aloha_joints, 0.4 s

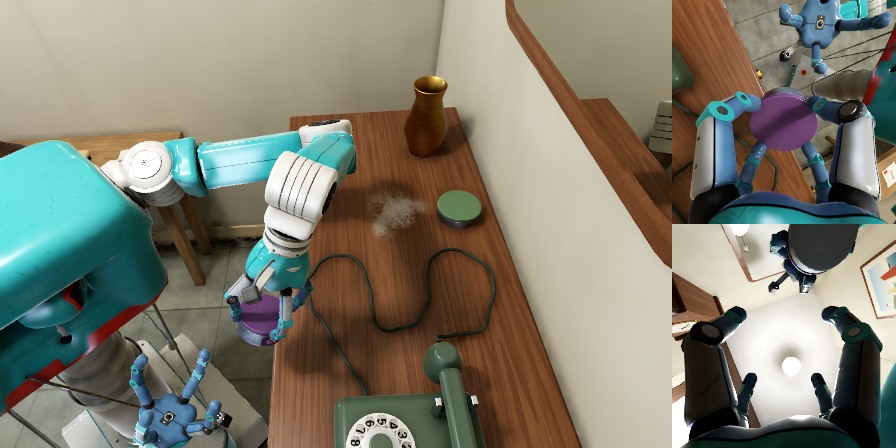R joints 30 -5 -39 86 -5 51 -23, 398 87 103, 11 45 88, -93 -27 26, 104, tips 0 -58 123, 59 0 124, 0 59 123, -58 0 123. L joints 77 70 -33 107 -62 102 -48, 416 235 132, -10 -38 -92, -35 -85 39, 67, tips 0 41 123, 41 0 123, 0 -39 123, -39 0 123. Torso joints 257. Camera 742 74 688, -48 46 -74, 73 68 -5
[1.348, 1.217, -0.571, 1.873, -1.077, 1.777, -0.839, 0.53, 0.000, 0.041, 0.123, 0.041, 0.000, 0.123, 0.000, -0.039, 0.123, -0.039, 0.000, 0.123, 0.522, -0.082, -0.674, 1.503, -0.090, 0.894, -0.397, 0.82, 0.000, -0.058, 0.123, 0.059, 0.000, 0.124, 0.000, 0.059, 0.123, -0.058, 0.000, 0.123, 0.257]

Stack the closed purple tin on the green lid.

[1.315, 1.454, -0.637, 1.760, -1.057, 1.826, -1.083, 0.41, 0.000, 0.028, 0.120, 0.020, -0.002, 0.118, 0.001, -0.019, 0.118, -0.019, -0.002, 0.118, 0.524, -0.082, -0.673, 1.509, -0.090, 0.889, -0.397, 0.83, 0.000, -0.059, 0.123, 0.060, 0.000, 0.123, 0.000, 0.059, 0.123, -0.059, 0.000, 0.123, 0.255]
